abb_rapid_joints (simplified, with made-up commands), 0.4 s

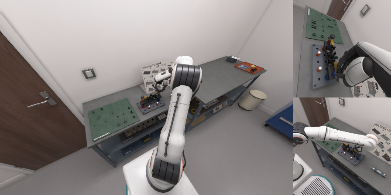R joints 45 33 79 10 92 -138, 566 -319 159, 1 -1 -100, 59 81 0, 22, tips 22 44 177, 34 87 178, 9 88 178, -14 57 94, -30 55 84. Torso joints 525. Base. Head -28 45. Camera 13 116 745, 63 -34 -70, -47 -88 0
MoveAbsJ [44.7,33.3,78.9,10.4,91.9,-138.0], v10, fine, tool0;
g_MoveTo 22.3;
Set_thumb [22.0,43.8,177.0];
Set_index [34.0,87.1,178.4];
Set_middle [9.0,87.8,177.8];
Set_ring [-14.4,56.8,93.6];
Set_little [-30.4,55.4,84.3];
Set_torso [525.4];
Set_base [0.0,0.0,0.0];
Set_head [-28.3,44.6];

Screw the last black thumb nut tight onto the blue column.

MoveAbsJ [44.3,35.0,76.2,7.9,95.5,-139.9], v30, fine, tool0;
g_MoveTo 5.7;
Set_thumb [21.8,55.3,174.2];
Set_index [33.3,81.9,176.9];
Set_middle [9.0,84.4,176.2];
Set_ring [-14.3,57.8,90.6];
Set_little [-29.4,56.4,81.3];
Set_head [-28.2,44.6];
